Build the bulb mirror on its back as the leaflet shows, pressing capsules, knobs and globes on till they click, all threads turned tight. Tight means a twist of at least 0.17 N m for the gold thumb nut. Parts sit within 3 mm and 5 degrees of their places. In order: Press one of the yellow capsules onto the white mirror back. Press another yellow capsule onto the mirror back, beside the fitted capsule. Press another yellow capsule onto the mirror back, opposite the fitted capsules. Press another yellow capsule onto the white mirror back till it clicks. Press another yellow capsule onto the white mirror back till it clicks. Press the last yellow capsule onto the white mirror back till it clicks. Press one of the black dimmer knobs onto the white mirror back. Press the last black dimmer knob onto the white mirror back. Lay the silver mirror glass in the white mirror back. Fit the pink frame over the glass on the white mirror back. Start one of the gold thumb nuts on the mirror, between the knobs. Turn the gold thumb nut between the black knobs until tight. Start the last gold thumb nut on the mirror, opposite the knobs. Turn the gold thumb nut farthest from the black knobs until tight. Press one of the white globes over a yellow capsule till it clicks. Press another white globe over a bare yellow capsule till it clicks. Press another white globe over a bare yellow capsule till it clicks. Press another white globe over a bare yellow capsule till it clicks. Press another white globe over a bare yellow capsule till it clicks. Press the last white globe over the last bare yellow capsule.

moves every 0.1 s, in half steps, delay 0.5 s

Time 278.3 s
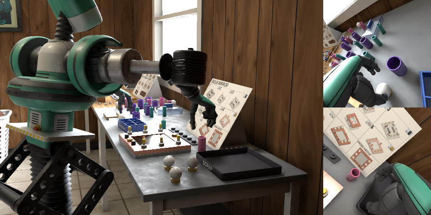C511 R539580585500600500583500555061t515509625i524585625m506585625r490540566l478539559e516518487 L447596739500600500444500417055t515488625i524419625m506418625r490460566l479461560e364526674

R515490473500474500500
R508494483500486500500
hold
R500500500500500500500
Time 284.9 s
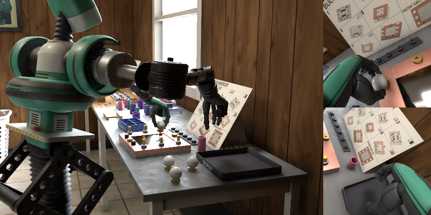C511 R546576573500600501555499583061t515509625i524585625m506585625r490540566l478539559e504522473 L497597656501600500412501452032t515479624i523432625m506432624r490457556l478458551e396529671

L500496500
L500496500
hold
hold
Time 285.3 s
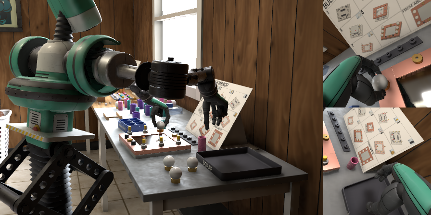C511 R546577573500600501555499583061t515509625i524585625m506585625r490540566l478539559e504523473 L497597656500600500412500452032t514479624i524432625m506432624r490457556l478458551e396529671

hold
R486502524500496500500t500502500i500497500m500497500 L500500500t502478494i499511497m500509497
R473504553498490500500t501504500m500498500 Lt501492499i500504499m500503499
R461504577498488500500t501512499i500494500m500494499r500500498l501500498 L500498500t500501500i500499500m500499500
R454504590500486500500t500501500i500499500m500499500r499500500l501500500 L500494500t500501500i500499500m500499500
R451504595502484500500r500500501l500500501 L500478500t500501500i500498500m500498500
